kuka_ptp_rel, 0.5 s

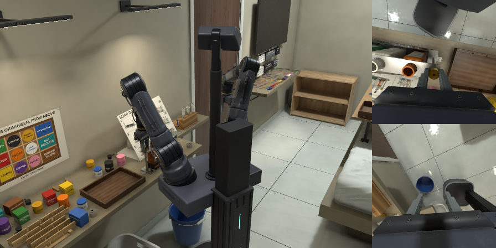R joints 34 15 8 95 -22 63 70, 401 -441 196, 0 1 -100, -100 -4 0, 55. L joints -6 16 4 124 -28 48 -123, 349 181 147, -1 0 -100, -43 90 0, 25. Torso joints 580. Base. Camera -1052 829 982, 76 -50 -41, -56 -83 -2

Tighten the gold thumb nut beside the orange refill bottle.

L: PTP_REL {A1 0.73, A2 -0.23, A3 0.83, A4 0.32, A5 -0.16, A6 -0.38, A7 -4.37}
L: GRIP(0.0)
